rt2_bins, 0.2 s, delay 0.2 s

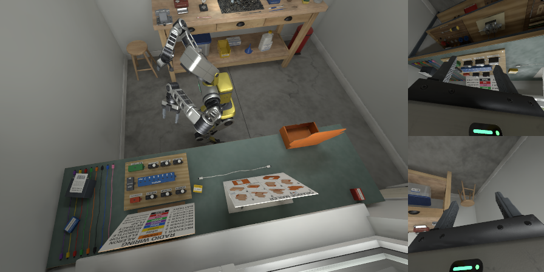R 354 -236 1063, 30 -44 -84, 82 57 -1, 80. L 355 240 1062, 30 44 -85, -82 58 1, 80. Base. Camera 243 779 1941, -8 -39 -92, -98 21 0

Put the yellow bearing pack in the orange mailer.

0 128 128 128 128 128 128 70 128 128 128 128 128 128 70 128 128 132
